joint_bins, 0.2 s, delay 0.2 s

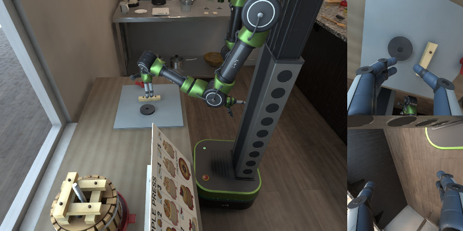R joints -10 -8 28 7 -109 10, -73 -236 588, -75 -13 -64, 65 -7 -75, 126, tips 0 -75 146, 12 74 147, -12 74 147. L joints -16 10 102 30 -86 132, 523 35 898, 0 1 -100, 36 -93 -1, 34, tips 0 26 145, 12 -25 146, -12 -25 147. Torso joints 647. Base. Camera 310 998 1604, 6 -74 -67, -100 -7 0

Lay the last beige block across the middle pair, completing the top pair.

128 128 128 128 128 128 255 128 128 128 128 128 128 128 128 128 123 129 117 129 136 124 68 128 128 128 128 128 128 128 128 128 128 128 128 128
